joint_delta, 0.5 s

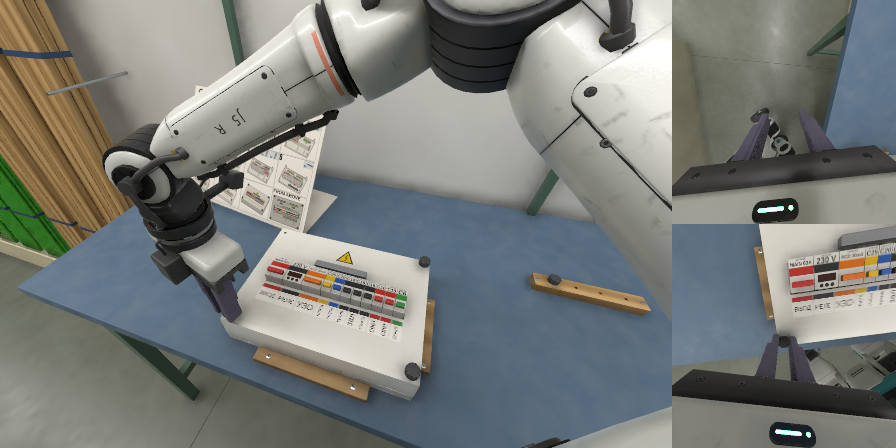R joints 122 -9 -125 81 -48 62 121, 426 71 84, 0 0 -100, -79 -62 0, 18. L joints 106 77 -87 119 102 -104 -69, 360 352 163, 0 0 -100, 92 -38 0, 55. Torso joints 347. Base. Camera 150 -26 473, 71 -23 -67, -30 -95 0

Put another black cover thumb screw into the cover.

R529478461500558473801514 L501500501500501499500500 B500500500
